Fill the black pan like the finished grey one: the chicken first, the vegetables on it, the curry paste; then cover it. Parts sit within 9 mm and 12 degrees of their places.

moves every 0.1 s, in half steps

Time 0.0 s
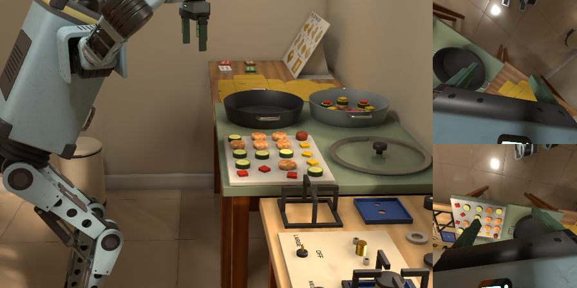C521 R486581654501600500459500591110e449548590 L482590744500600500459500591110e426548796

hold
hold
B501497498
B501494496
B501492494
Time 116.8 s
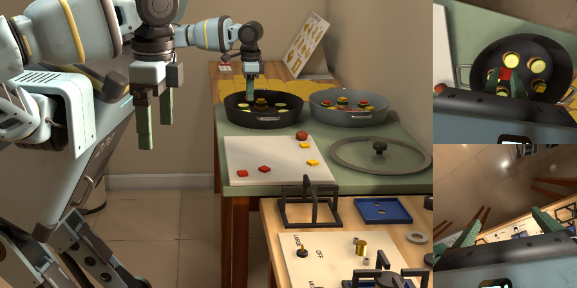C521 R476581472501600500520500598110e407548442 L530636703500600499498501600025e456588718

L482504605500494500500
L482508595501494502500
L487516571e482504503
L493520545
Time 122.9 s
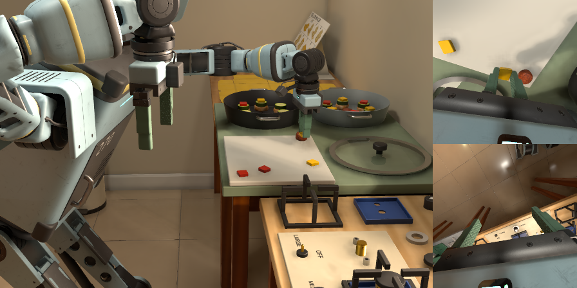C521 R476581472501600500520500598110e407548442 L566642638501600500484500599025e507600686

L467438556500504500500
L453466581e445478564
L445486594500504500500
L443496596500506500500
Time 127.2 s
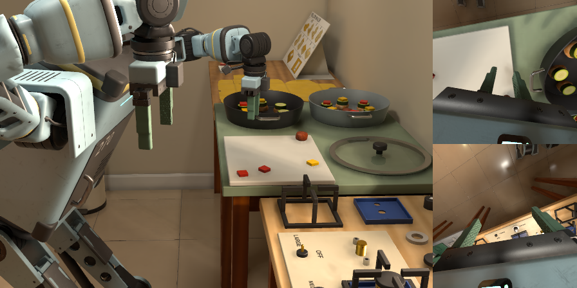C521 R476581472501600499520500598110e408548442 L530636655500600500535500593035e480594710

L505498395500526500500
L507500394500526500500
L507504394500526500500
L505506395498526501500
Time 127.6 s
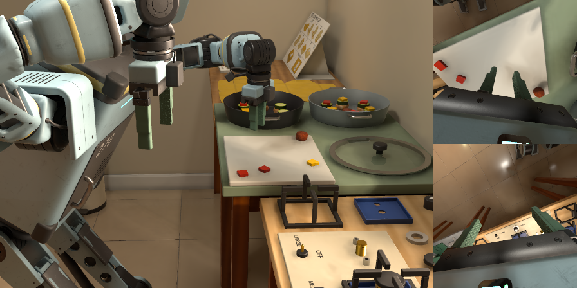C521 R476581472501600499520500598110e408549442 L532637629500600501555499583035e498597697

L505508395498526501500
L505512395500526500500e563508417
L506518396500526500500e554506418
L506528406499522498500
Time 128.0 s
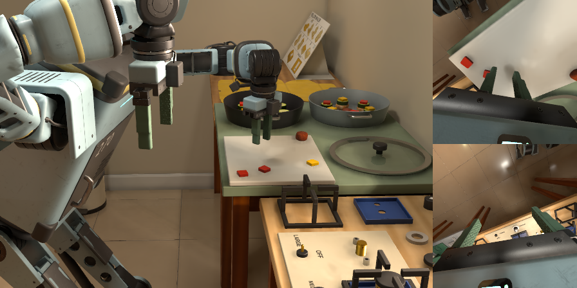C521 R476581472501600499520500598110e407548442 L533639606500600501570500571035e512599679

L504538420499518498500
L503540446
L502536472500504500500
L501522492
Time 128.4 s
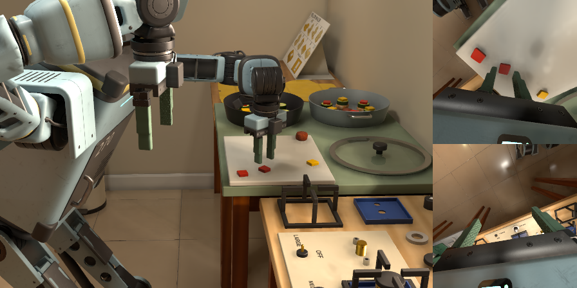C521 R476581472501600500520500598110e407548442 L533647594500600501576499565035e517603668

hold
L500500500
hold
L500502500
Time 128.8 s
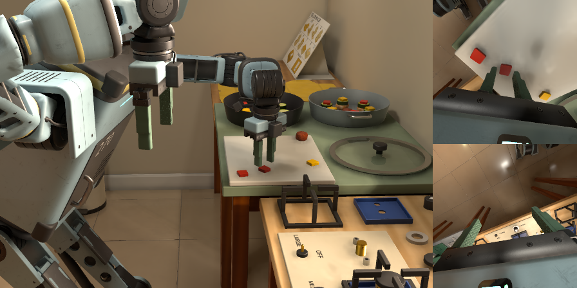C521 R476581472501600500520500598110e407548442 L533648593500600501576499564035e517604668

L500512500498500501500
L503522500497502500497
L503524500
L500520500
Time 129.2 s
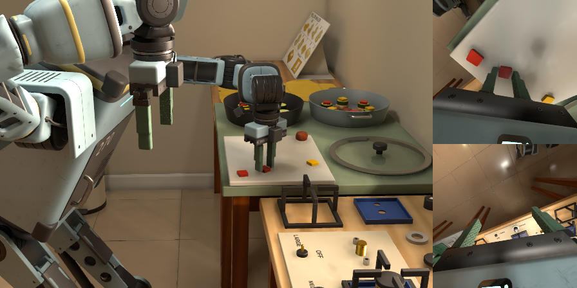C521 R476581472501600500520500598110e407548442 L533652593500600500577500564032e516605668

L500512500500500500497
hold
L500500500500498500497
hold
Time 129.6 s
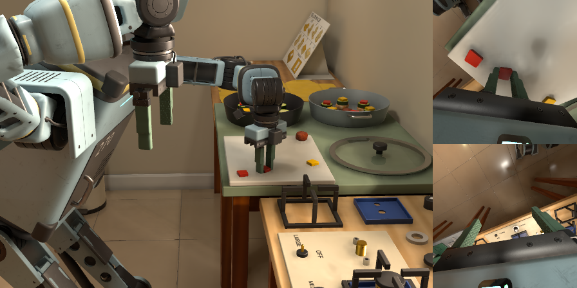C521 R476581472501600500520500598110e407548442 L533653593500600500577500564026e516606669

L500500500500500500497
hold
hold
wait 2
L500478500
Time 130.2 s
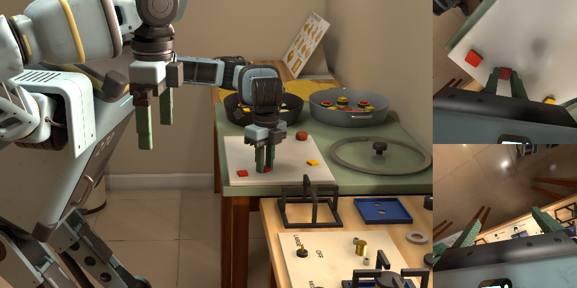C521 R476581472501600500520500598110e407548442 L533653593500600500577500564025e516606669

L500456503
L502432513500504500500
L504422532500508500500e494458526
L505438565500512500500e479464553
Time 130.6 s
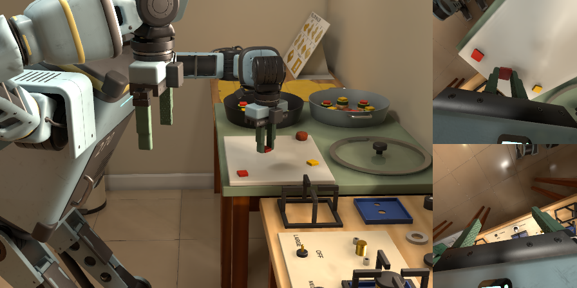C521 R476581472501600500520500598110e407548442 L534638598501600500579500561025e516600671

L508466593498518501500e461480575
L512488608500520503500e450492584
L513496609500522500500e444494580
L511500611502522499500e439494576
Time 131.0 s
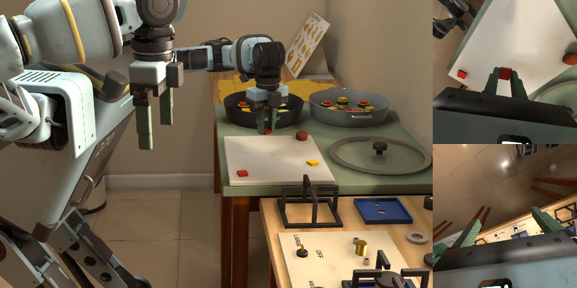C521 R476581472501600500520500598110e407548442 L536636618500600499587501550025e506597688

L511500611500520500500e438492568
L511500611501520502500e438492560
L511502611500522500500e437492553
L510500609500522500500e438490548
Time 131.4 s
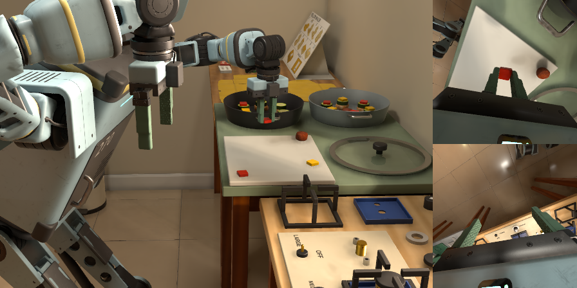C521 R476581472501600500520500598110e407548442 L539636645500600499594501534025e492595702

L510500609502522499500e441492541
L511500611502522499500e444488536
L513500609500522500500
L513500609500520500500
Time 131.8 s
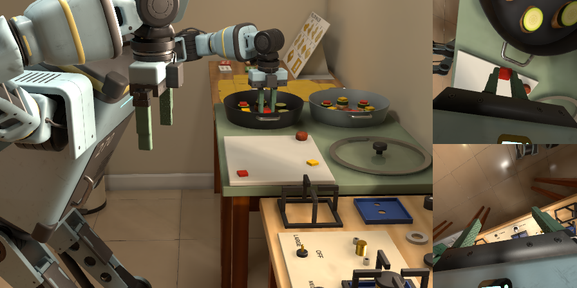C521 R476581472501600500520500598110e408549442 L542636669499600499598501518025e479593710

L512500608500520500500
L509504605502518499500
L509508595502516499500
L507516571502510499500
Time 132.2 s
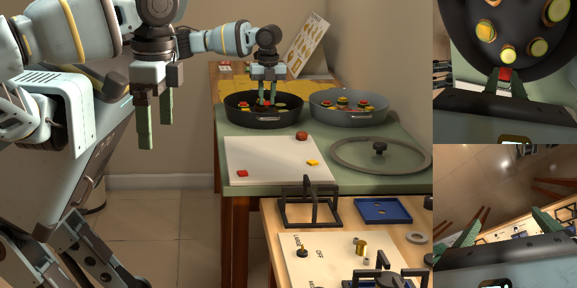C521 R476581472501600500520500598110e407548442 L544637691500600499600500506025e471592714

L505522544
L503516520500502500500
hold
hold
